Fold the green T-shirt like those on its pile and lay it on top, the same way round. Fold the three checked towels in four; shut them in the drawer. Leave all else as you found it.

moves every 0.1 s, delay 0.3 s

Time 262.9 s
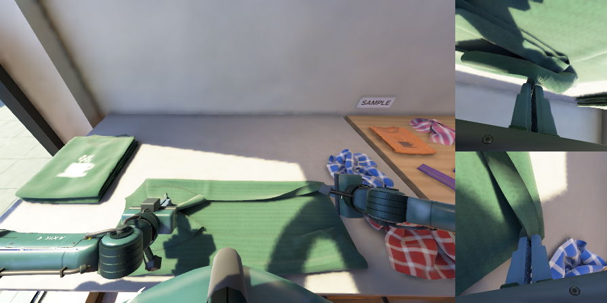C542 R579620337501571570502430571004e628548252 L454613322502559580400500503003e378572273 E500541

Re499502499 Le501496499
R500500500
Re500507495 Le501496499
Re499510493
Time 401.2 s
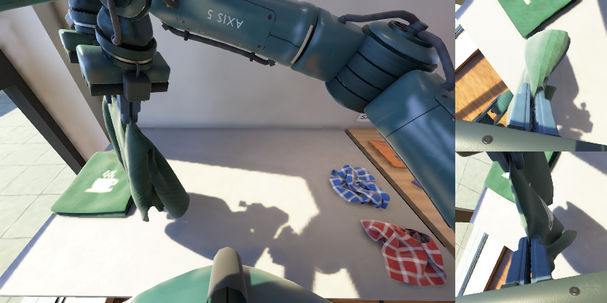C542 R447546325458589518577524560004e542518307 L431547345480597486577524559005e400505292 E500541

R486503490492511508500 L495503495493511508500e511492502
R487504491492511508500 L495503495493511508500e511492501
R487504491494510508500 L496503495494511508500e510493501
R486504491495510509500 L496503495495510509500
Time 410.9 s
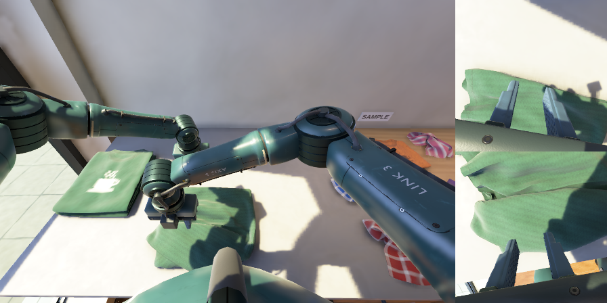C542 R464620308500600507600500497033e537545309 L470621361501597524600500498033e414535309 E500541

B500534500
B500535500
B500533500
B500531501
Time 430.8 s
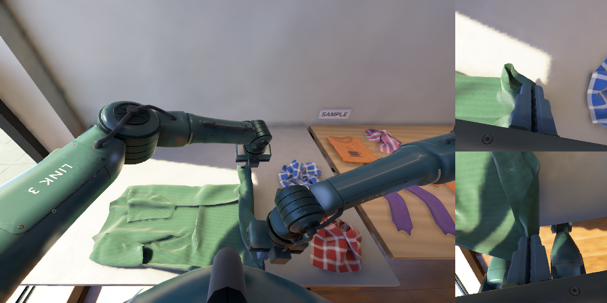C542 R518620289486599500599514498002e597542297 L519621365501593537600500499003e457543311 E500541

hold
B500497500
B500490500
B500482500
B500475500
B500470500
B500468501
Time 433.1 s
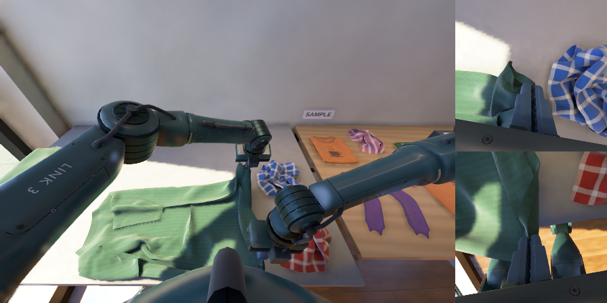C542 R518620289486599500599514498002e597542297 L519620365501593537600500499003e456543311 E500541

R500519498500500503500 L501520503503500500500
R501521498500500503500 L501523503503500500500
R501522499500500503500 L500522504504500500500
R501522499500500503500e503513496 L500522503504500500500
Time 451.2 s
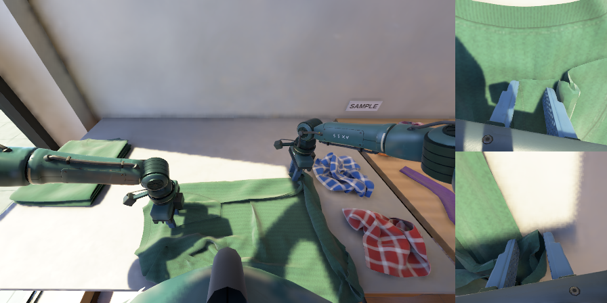C542 R562632363500600500502500600033e592548300 L455633318500600500502500600032e391547296 E500541

hold
R500500500500500500495 L500500500500500500495
hold
R500500500500500500494
hold
R500501500500500500496 L500501500500500500494
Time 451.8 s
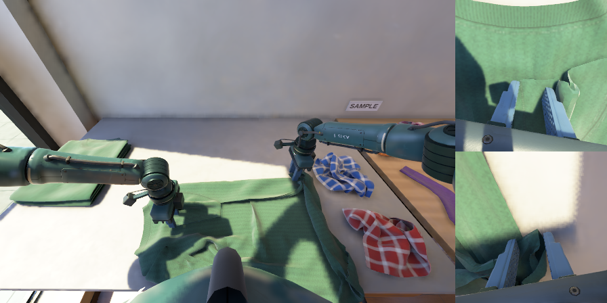C542 R562632363500600500502500600028e592548300 L455633318500600500502500600028e391547296 E500541

hold
hold
L500500500
hold
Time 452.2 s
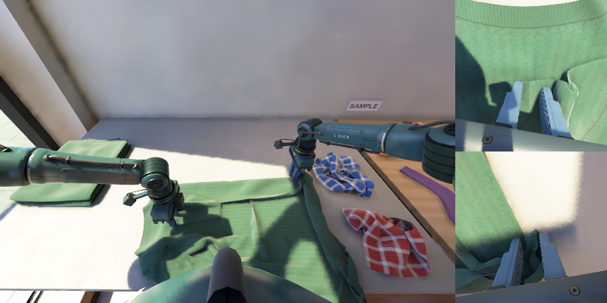C542 R562632363500600500502500600023e592548300 L455633318500600500502500600022e391547296 E500541

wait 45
R500500501500500500493 L500500500500500500495
hold
hold
hold
hold
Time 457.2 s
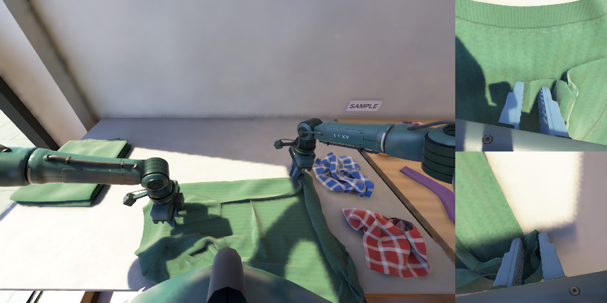C542 R562632363500600500502500600017e592548300 L455633318500600500502500600017e391547296 E500541

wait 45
R500500500500500500496 L500501500500500500493
hold
R500500500500500500497
L500500500
hold
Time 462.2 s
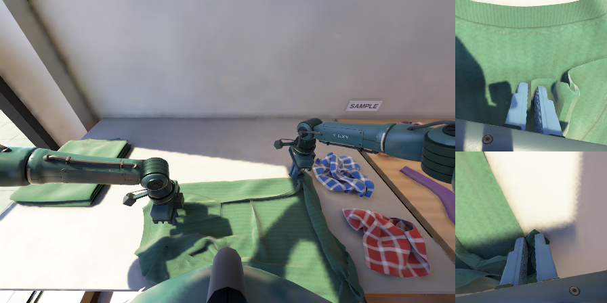C542 R562632363500600500502500600012e592548300 L455633318500600500502500600010e390547296 E500541

R500501500501500500497 L500500500500500500497
hold
R500500500500500500505 L500501500500500500503
R500500500500500500495 L500501500500500500495
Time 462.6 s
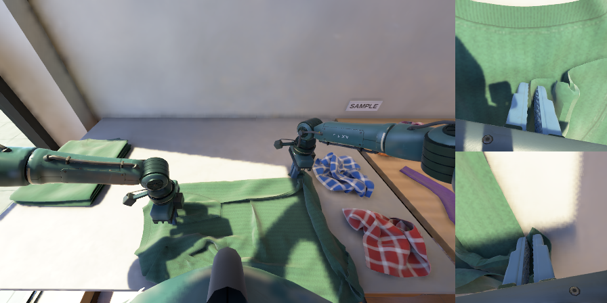C542 R562632363500600500502500600004e592548300 L455633318500600500502500600006e390547296 E500541

hold
hold
hold
hold
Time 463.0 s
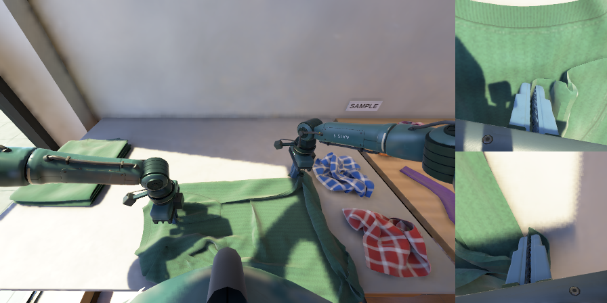C542 R562632363500600500502500600003e592548300 L455633318500600500502500600003e390547296 E500541

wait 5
R500497500 L500494501
R500494500 L499486503
R501489501 L499477506
R502487501499500500500 L498472507
R502487502 L498470510
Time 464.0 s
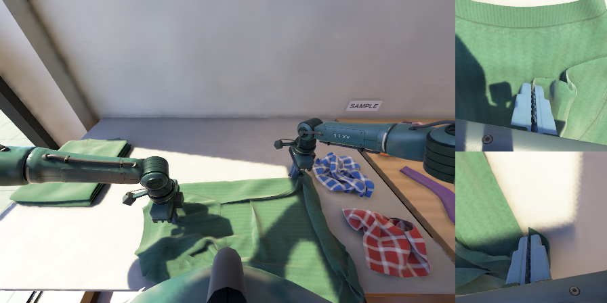C542 R562631363500600500502500600003e592547300 L455630319500600500502500600003e390546296 E500541

R502488502 L497471512
R502489503501500500500 L497473514501500500500
R501489503502500500500 L497474516503500500500e498485498
R501490504503500500500 L497474519505500500500
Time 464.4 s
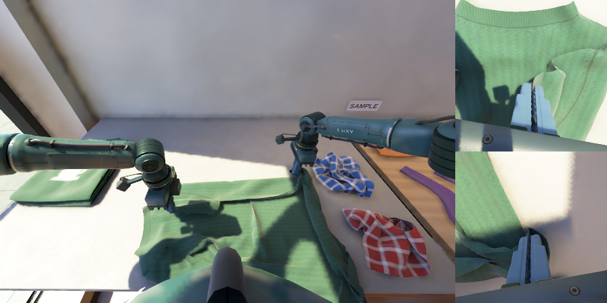C542 R563626364500600500502500600003e593544300 L454618323500600500502500600003e388540295 E500541

R501490504503500500500 L496475521505500500500
R502492504503500500500 L496476523505500500500
R502492505503500500500 L495477525505500500500
R502492506503500500500 L496479526505500500500
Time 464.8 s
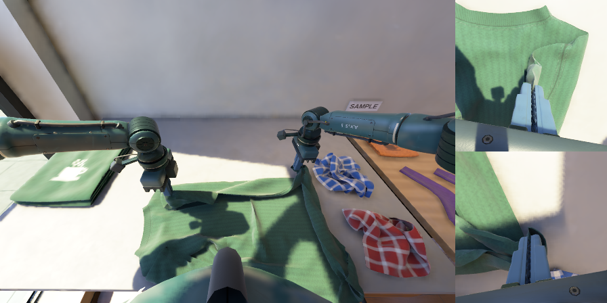C542 R564622365500600503502497600003e594543299 L453609329500600505502495600003e388536294 E500541

R502492506503500500500 L495481526505500500500
R502494506504500500500 L495483527506500500500
R502495507504500500500 L495485528508500500500
R501494508504500500500 L496486530509500500500e504493502
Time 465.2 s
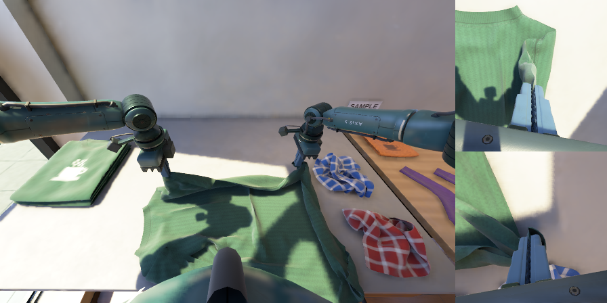C542 R564619367500600507502493600003e595541298 L452600340500599512502488599003e388533294 E500541

R501494508504500500500 L495486531510500500500e504493502
R502494509504500500500 L495487532510500500500e505494503
R502495510504500500500 L495488532510499500500e505499504
R502496510504500500500 L495490533510500500500e506500505
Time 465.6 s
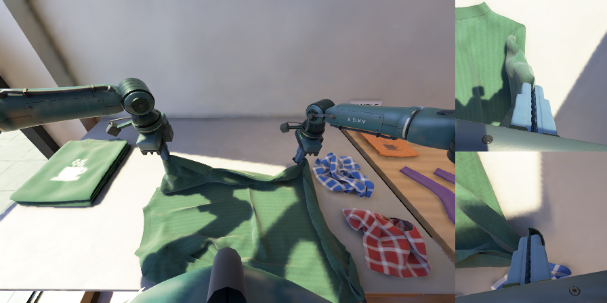C542 R565616370500599512502488599003e596540298 L450593352500597522502478597003e390530295 E500541

R502497510504500500500 L495492533509500500500
R501497510504500500500 L496494533510500500500
R500499510504500500500 L496497533510500500500
R501500511505500500500 L496501534510500500500
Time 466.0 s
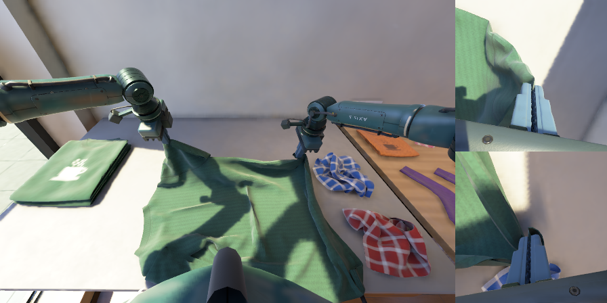C542 R566614374500598518502482598003e596539298 L448589366501594535502465594003e392529296 E500541

R501501511506500500500 L496503534511500500500
R501501511507500500500 L496504534511499500500
R501501511506500500500 L496505533511499500500e509507507
R501502511506500500500 L497507533511500500500e511506508
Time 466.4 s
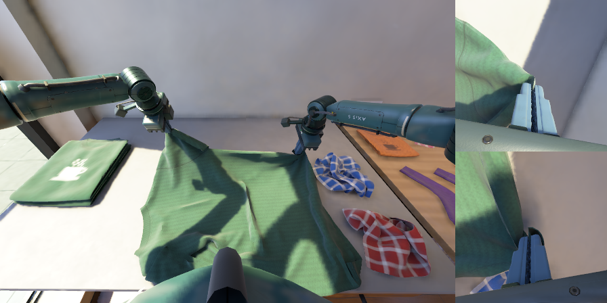C542 R567613379500597524502476597003e595540298 L447588380501588547502453588003e395531299 E500541

R500503512506500500500 L497509532511500500500
R500503511506500500500 L497509530510500500500
R500503511506500500500 L497510529510500501500
R501504511506500500500 L497512528510500501500
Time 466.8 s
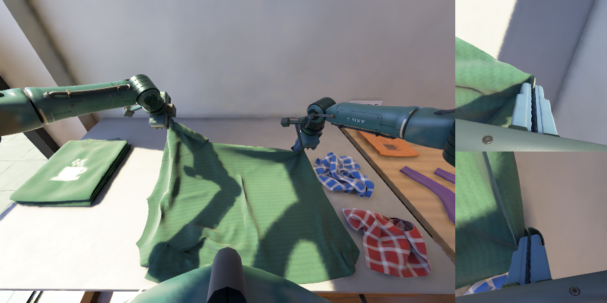C542 R567614383501595533502467595003e595541298 L446590394501580560502440580003e399534302 E500541

R501505511506500500500 L498515527510500500500
R500507511506500500500 L497517526510499500500
R500508510506500500500 L498518525510499500500
R500508510505500500500 L498519522509500500500
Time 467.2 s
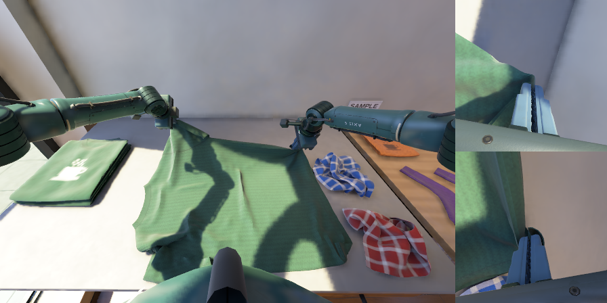C542 R567616389501591541502459591003e594543299 L446596407501570572502428570003e406541306 E500541

R500507509504500500500 L498517519507500500500
R500506506504500500500 L498514514505500500500
R501504504 L500510509504500500500
L500505504
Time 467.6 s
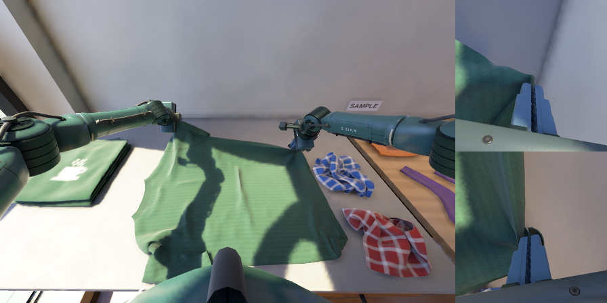C542 R567619392500588547502453588003e593545300 L445603416502561579501421561003e411547308 E500541

R500500501
hold
hold
hold
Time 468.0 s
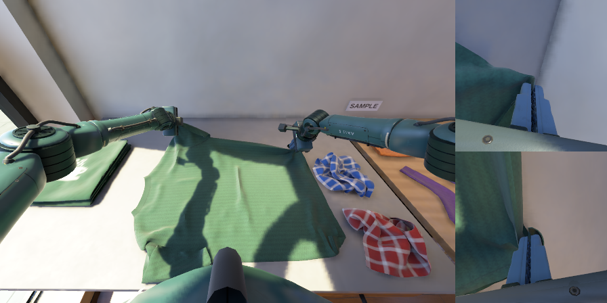C542 R567620394501587550502450587003e592546300 L445606419502558582501418558003e415552309 E500541

hold
hold
hold
hold
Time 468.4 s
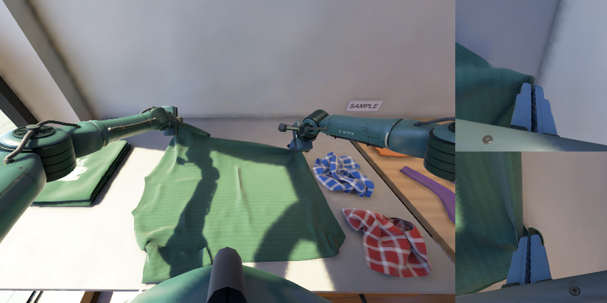C542 R567620394501587549502451587003e592546300 L445606419502558582501418558003e415552309 E500541

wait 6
R501499500501500500500 L503498495
R503498499 L506496488
R505496497502500500500 L510493481499499500500
R506495495 L513493475498500500500e484489496
R507495494502500500500 L513493472497500500500
R508496493502500500500e510493495 L512494471497500500500
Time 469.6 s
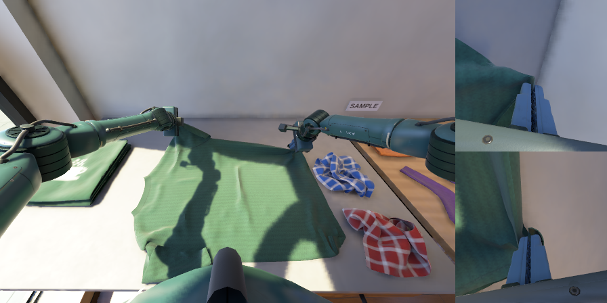C542 R568620393501586550502450586003e594546299 L447605416502558582501418558003e411551307 E500541

R508496492502500500500 L512494470497500500500
R507495490503500500500 L512495470497500500500
R507495488503500500500 L510495470496500500500
R507496487503500500500 L509496469496500500500
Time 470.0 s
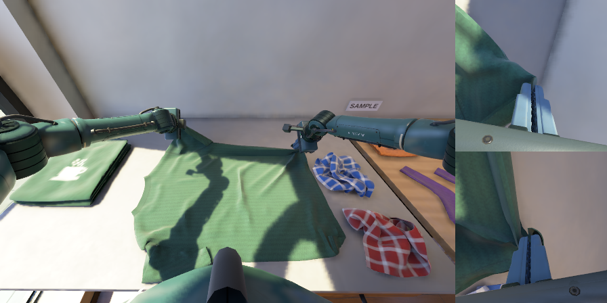C542 R571618391501585553502447585003e597544297 L451603406501560580501420560003e406547305 E500541

R507497487503500500500 L509497469496500500500
R506498487503500500500 L508500469496500500500
R505500486502500500500 L506504469497500500500e492495495
R505501486502500500500 L506508469497500500500e491498494
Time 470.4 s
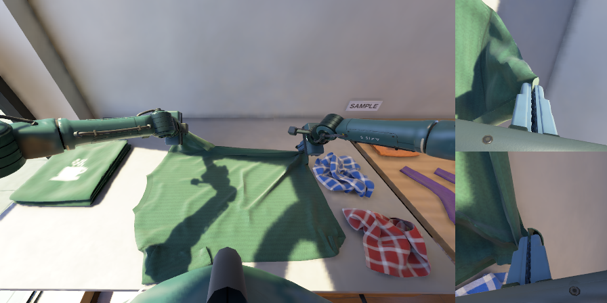C542 R574616386501582557502443582003e605541291 L455600391501565576501424565003e399544302 E500541

R505503486503500500500 L505511469e493502495
R504504486503500500500 L505514470498500500500
R504504485503500500500 L504515471
R504505485504500500500 L503516472499500501500
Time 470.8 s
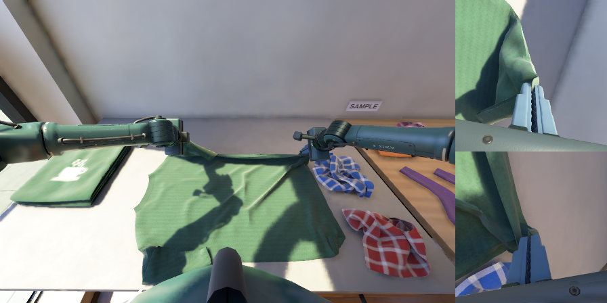C542 R576616381501581559502441581003e609541288 L458602379501567574501426567003e396544300 E500541

R504508484505500500500 L503516472
R503509485505500500500 L503517473
R503510485504500500500 L503516473
R502510486504500500500 L503514472
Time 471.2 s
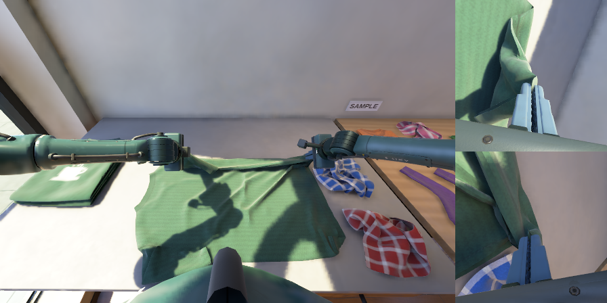C542 R578618374501578563502437578003e613542282 L459607367501569573501427569003e393546298 E500541

R503510487504500500500 L503511473
R502509489503500500500 L502509477e496504497
R502506492503500500500 L501507482
R501504495 L500504488
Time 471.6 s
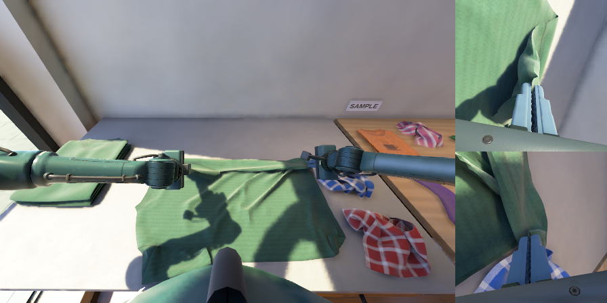C542 R579623367501573568501432573003e618547275 L460614353501569573501427569003e391552295 E500541

R501503497 L500502493499500500500
hold
hold
hold
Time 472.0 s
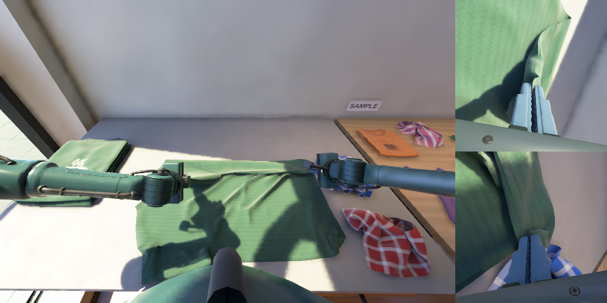C542 R580625364501571571501429571003e619549273 L460617347501569572501428569003e390553295 E500541

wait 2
R498500500e499497502 L497500498
R496500499 L494500495
R493501498 L490501491
R491501497 L488502489500501500500
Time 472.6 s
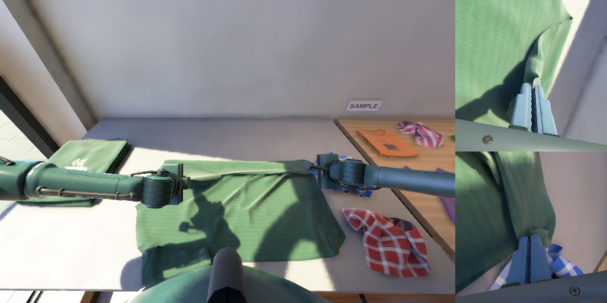C542 R580625364502571571501429571003e619549273 L460617346501569572501428569003e390553295 E500541

R490501496 L488502488
R489501496 L488502487
R490502496 L488503485
R490502495 L489503486
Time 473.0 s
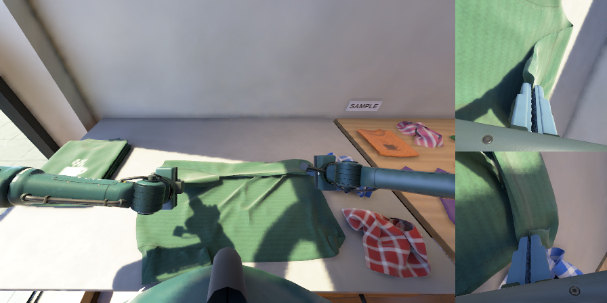C542 R576626363502571571502429571003e618549274 L455617342502569572502428569003e385553290 E500541

R491501495 L491503487
R493501496 L493503488
R495501497 L495503491
R496501498 L496502494
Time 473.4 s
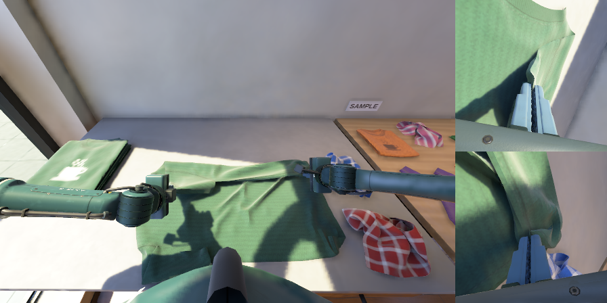C542 R572627361502571571501429571003e618551275 L451618336502569572502428569003e381553285 E500541

L498501496
hold
hold
hold
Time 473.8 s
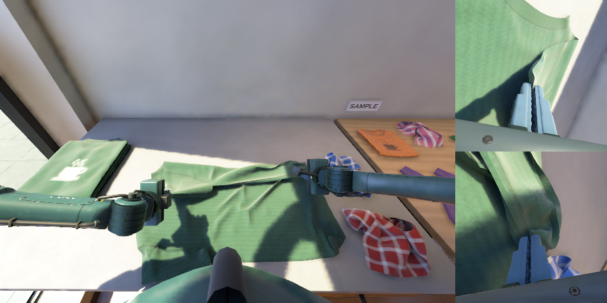C542 R570627360502571571501429571003e617551276 L449619333502569572502428569003e379554284 E500541

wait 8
R500500499 L500500500497500500500
R501500499 L501501500494500500500
R502500499 L501501501489500500500
R502501499 L502501501486500500500e504486508
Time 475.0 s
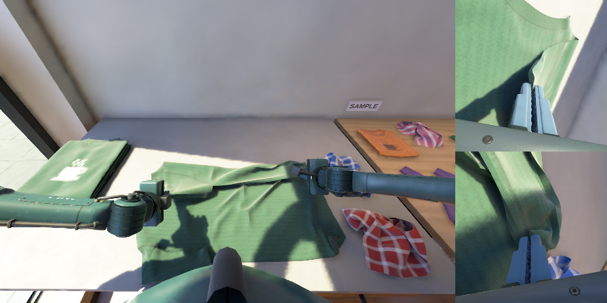C542 R570627360502571571501429571003e617551276 L449619333502570572502428570003e379554283 E500541

R502501498 L502500502485500499500
L502501503484499500500
R502500499 L501501503484499500500
R502500499 L501501504484500500500
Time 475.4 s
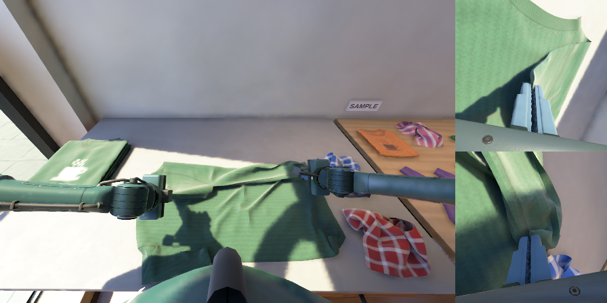C542 R571627360501571571501429571003e618551275 L450620334501582557502443582003e380549286 E500541

L501501505484500499500
R501501499 L501501506485500499500
R501501499499500500500 L500501507485500499500
R501501499 L500500509485500500500
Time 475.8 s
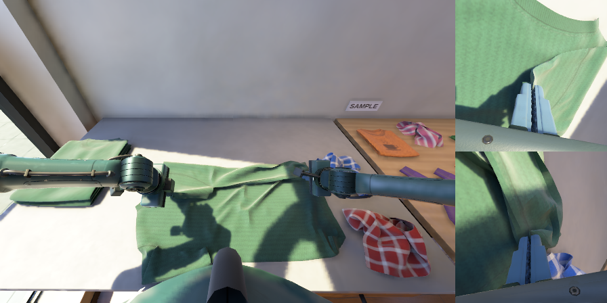C542 R572627359501571571501429571003e618551274 L450620336500593537502463593003e383545290 E500541

R501500499 L501500510484500500500
R502501499 L501500511484500500500e517497515
L500500512485500499500e518499515
R501501499499500500500 L500500514485500500500e521501516
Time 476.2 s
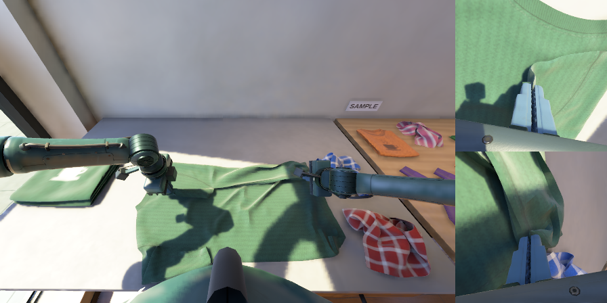C542 R572628359501571570501430571003e618551274 L450621339500598519502481598003e386544293 E500541

R501501499 L499501516485500500500
R501500500499500500500 L499502518485500500500
R501501499 L498504519485500500500
R501500499499500500500 L498503521486500500500
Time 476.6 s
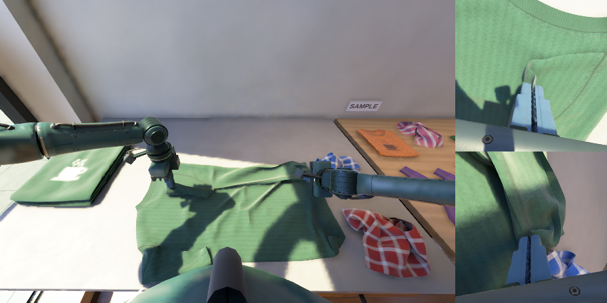C542 R572628358501572569501431572003e618551274 L450621344500600496502504600003e394544299 E500541

R502500499 L497505523488500500500
R502500499499500500500 L497507524492500500500
R501501499 L497511524
R501501499499500500500 L496512522
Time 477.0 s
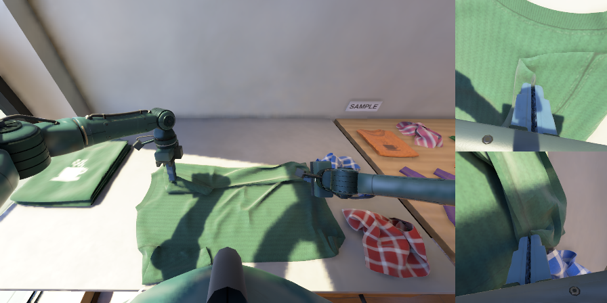C542 R573628358501573568501432573003e618551274 L450622353499597474502526597003e407548306 E500541

L496511518
L497509513
L498505507
L499502503500500500500
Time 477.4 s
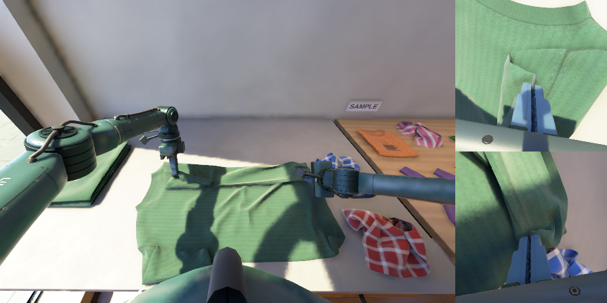C542 R573629358501574567502433574003e619550274 L449627363499595469502531595003e427555311 E500541

hold
hold
hold
hold
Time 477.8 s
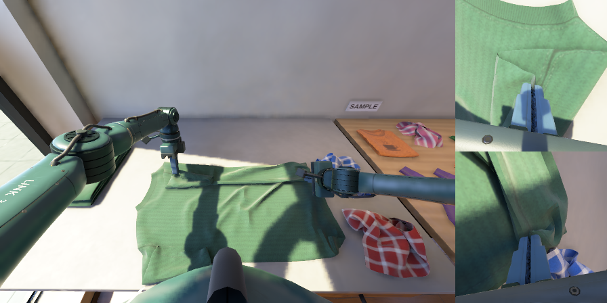C542 R573629358502574567502433574003e619550274 L448628365499595469502531595003e431556311 E500541

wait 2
R500500499499500500517 L500499499500500500517
hold
R500500500 L500500500
hold
